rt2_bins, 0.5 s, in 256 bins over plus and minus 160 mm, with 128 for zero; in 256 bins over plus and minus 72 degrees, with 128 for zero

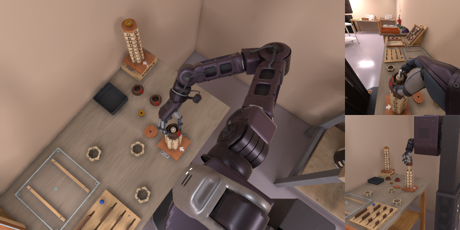R 266 -154 238, -51 29 -81, 49 87 1, 35, tips 12 16 105, 20 63 106, 5 63 105, -8 36 47, -18 35 43. Base. Camera 126 27 1083, 20 -25 -95, -79 -61 0

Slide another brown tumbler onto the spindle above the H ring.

0 128 128 98 128 128 128 191 129 128 128 128 128 128 128 128 128 128 128 128 128 128 128 128 128 128
